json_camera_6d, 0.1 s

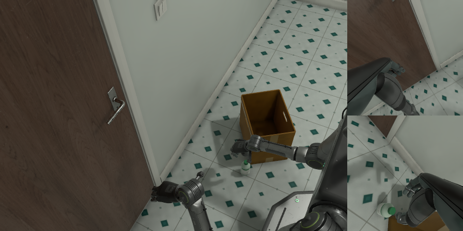R 416 248 2170, 35 47 81, -86 -19 48, 55, tips 18 19 148, 25 92 149, 5 92 149, -15 93 145, -33 95 130. L -4 353 1512, 10 60 79, 86 34 -37, 114, tips 18 13 147, 25 -124 148, 5 -124 149, -15 -125 145, -33 -123 122. Camera 2151, -10 -60 -79
{"right": {"position": [0.416, 0.248, 2.170], "rotation": [-0.385, 0.859, -0.338, -0.855, -0.194, 0.480], "gripper": 0.055, "thumb": [0.018, 0.019, 0.148], "index": [0.025, 0.092, 0.149], "middle": [0.005, 0.092, 0.149], "ring": [-0.015, 0.093, 0.145], "little": [-0.033, 0.095, 0.130]}, "left": {"position": [-0.004, 0.353, 1.512], "rotation": [0.495, -0.723, 0.482, 0.862, 0.342, -0.373], "gripper": 0.114, "thumb": [0.018, 0.013, 0.147], "index": [0.025, -0.124, 0.148], "middle": [0.005, -0.124, 0.149], "ring": [-0.015, -0.125, 0.145], "little": [-0.033, -0.123, 0.122]}}

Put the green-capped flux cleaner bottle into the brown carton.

{"right": {"position": [0.420, 0.254, 2.180], "rotation": [-0.385, 0.859, -0.338, -0.856, -0.194, 0.480], "gripper": 0.049, "thumb": [0.018, 0.023, 0.148], "index": [0.025, 0.089, 0.149], "middle": [0.005, 0.091, 0.149], "ring": [-0.015, 0.089, 0.145], "little": [-0.033, 0.091, 0.130]}, "left": {"position": [-0.004, 0.353, 1.512], "rotation": [0.495, -0.723, 0.482, 0.863, 0.342, -0.372], "gripper": 0.114, "thumb": [0.018, 0.013, 0.147], "index": [0.025, -0.124, 0.148], "middle": [0.005, -0.124, 0.149], "ring": [-0.015, -0.125, 0.145], "little": [-0.033, -0.123, 0.122]}}
